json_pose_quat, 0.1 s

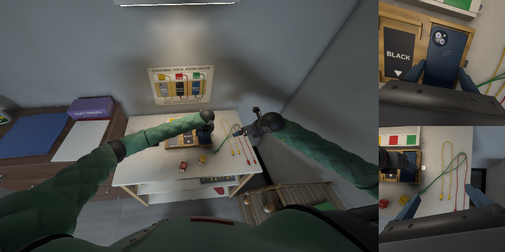R 567 -364 999, 45 12 -88, 25 -97 0, 110. L 686 -165 848, 16 0 -99, -1 -100 0, 78. Base. Head -6 50. Camera 138 -14 1611, 63 -6 -77, -10 -99 0
{"right": {"position": [0.567, -0.364, 0.999], "rotation": [0.031, -0.963, -0.124, -0.239], "gripper": 0.110}, "left": {"position": [0.686, -0.165, 0.848], "rotation": [0.000, -0.997, 0.005, -0.079], "gripper": 0.078}, "base": [0.000, 0.000, 0.000], "head": [-0.105, 0.872]}

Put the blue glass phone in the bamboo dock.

{"left": {"position": [0.689, -0.165, 0.848], "gripper": 0.068}}
